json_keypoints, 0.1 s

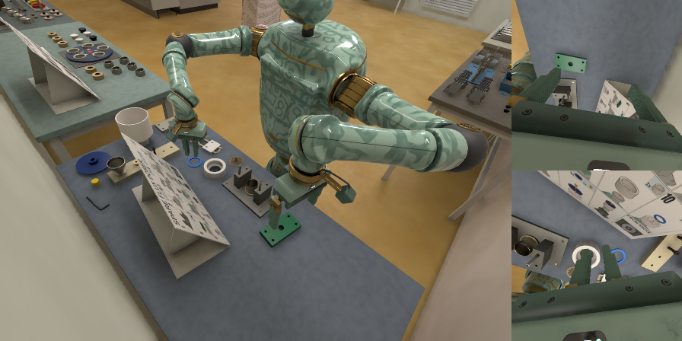R 489 -54 186, 0 0 -100, 74 -68 0, 20. L 435 389 329, 0 1 -100, 100 0 0, 110. Base. Camera 719 577 792, -44 -52 -73, -81 59 7
{"right": {"points": [488.6, -54.3, 305.8, 474.0, -40.9, 185.8, 503.4, -68.0, 185.9]}, "left": {"points": [434.9, 387.7, 448.9, 499.8, 388.9, 328.9, 369.8, 388.8, 329.0]}, "base": [0.0, 0.0, 0.000]}

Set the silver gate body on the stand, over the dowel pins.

{"right": {"points": [488.7, -54.3, 305.8, 473.9, -41.0, 185.8, 503.4, -68.1, 185.8]}, "left": {"points": [434.6, 387.6, 449.0, 499.6, 388.7, 329.0, 369.6, 388.9, 329.0]}, "base": [15.7, -5.6, -0.045]}
